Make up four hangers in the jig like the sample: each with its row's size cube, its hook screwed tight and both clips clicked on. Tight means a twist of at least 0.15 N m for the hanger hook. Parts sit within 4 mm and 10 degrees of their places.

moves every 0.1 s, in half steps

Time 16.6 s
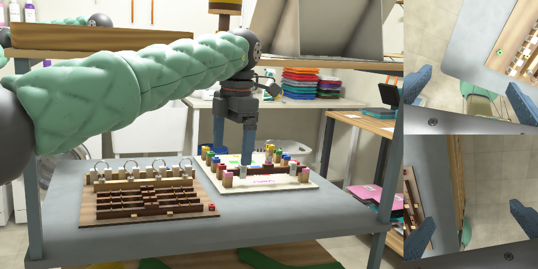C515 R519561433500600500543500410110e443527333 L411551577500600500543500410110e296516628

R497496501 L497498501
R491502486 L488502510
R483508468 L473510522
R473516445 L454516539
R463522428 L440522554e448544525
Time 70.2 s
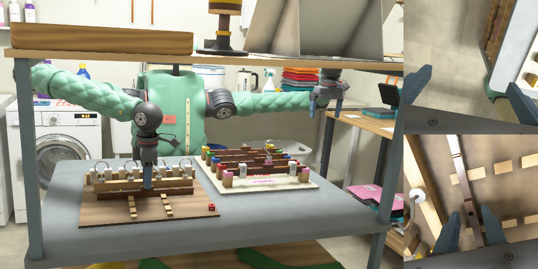C515 R464615509500600500526500403032e352540566 L635577626500600500403500474110e661575737

R497512501
hold
R499496502
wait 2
R497498501500500500468
hold
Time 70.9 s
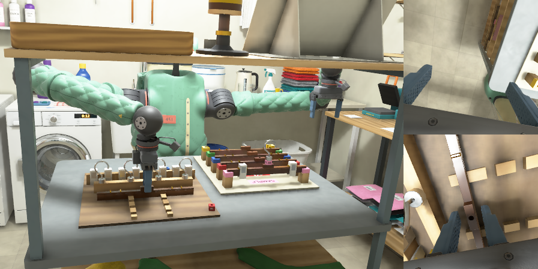C515 R464617509500600500526500403032e352541566 L635577626500600500403500474110e661575737

hold
hold
hold
hold
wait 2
R499474502
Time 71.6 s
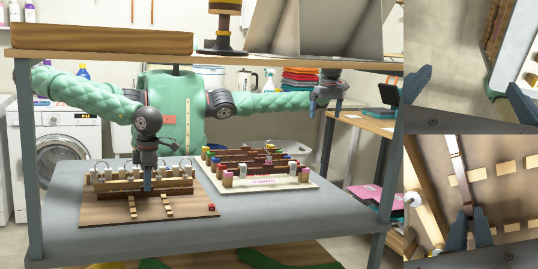C515 R464617509500600500526500403011e352541566 L635577626500600500403500474110e661575737

R498448504e511482501
R502422508e511470506
R509410516e515466506
R522408532e520464506
R534418547e525464504
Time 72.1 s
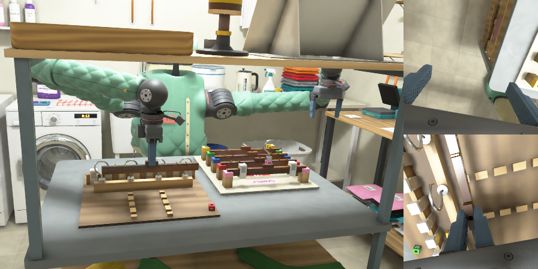C515 R466598512500600500526500403011e353532569 L635577626500600500404500474110e661575737

R546434563e531466501
R553452571e538470497
R560470579e542474493
R559484581e543478491
R560494584e549480490
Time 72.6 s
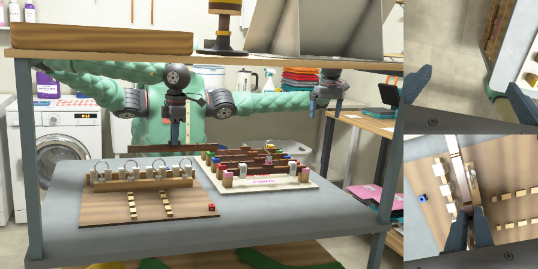C515 R482587532499600499526500403011e361523570 L635577626500600500403500474110e661575737

R561502585e552482487
R562506583e558484485
R562506583e561484487
R561508585e565484489
R561506585e569482489
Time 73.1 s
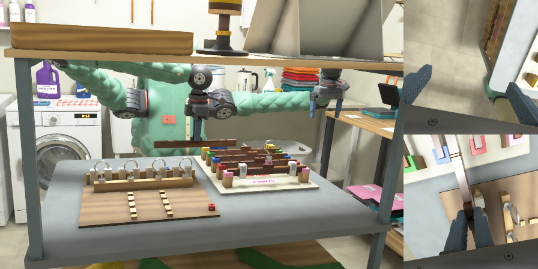C515 R501589557499600500526500403011e375516568 L635577626500600500403500474110e661575737

R561506582e571484490
R563508586e577484491
R562508583e579484492
R561506582e582484496
R560506584e583486497
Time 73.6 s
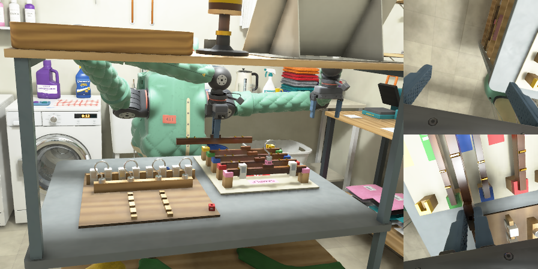C515 R519592580499600500526500403011e394510567 L635577626500600500403500474110e661574737

R561508585e589488500
R561506582e589488502
R561508582e592490506
R561508582e595490510
R559508581e594494511
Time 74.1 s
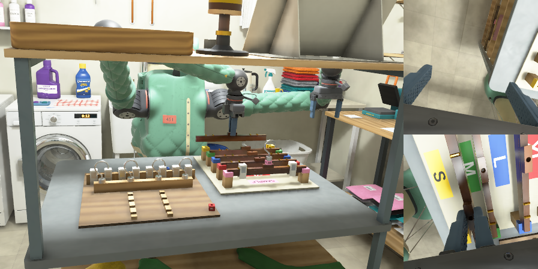C515 R537595602499600500526500403011e418505570 L635577626500600500403500474110e661574737

R553510571e585496511
R539516555e570504508
R522522535e550512500
R508524515e531516494
R499514502e517512493
